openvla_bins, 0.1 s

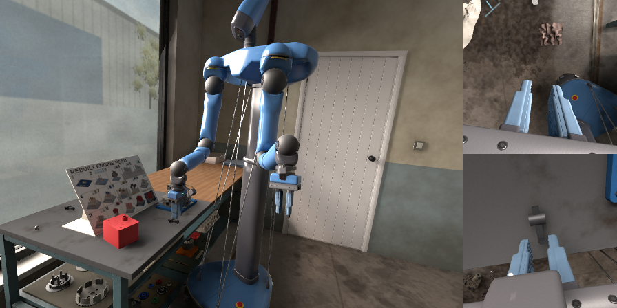R -259 288 1038, -8 98 16, 30 -13 94, 23. L 180 192 746, -6 100 -1, -85 -4 52, 24. Base. Camera 527, 8 -98 -17

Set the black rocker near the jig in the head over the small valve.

128 134 130 128 128 128 63 128 128 128 128 128 128 66 128 128 128
